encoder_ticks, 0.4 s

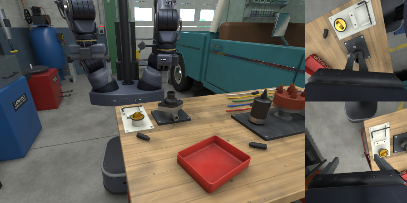R joints -30 29 -11 81 -14 78 24, 483 -105 1016, 0 0 -100, 0 100 0, 110. L joints -38 30 -35 86 -3 71 80, 489 162 985, 0 0 -100, -95 30 0, 15. Torso joints 447. Base. Camera 1081 47 1187, -91 10 -41, 11 99 0
1712,2375,1927,2967,1888,2939,2317,110,1613,2392,1650,3021,2011,2858,2960,15,447,0,0,2048

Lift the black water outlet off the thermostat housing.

1712,2375,1927,2967,1888,2939,2317,110,1717,2352,1759,3043,1943,2849,2462,52,447,0,0,2048
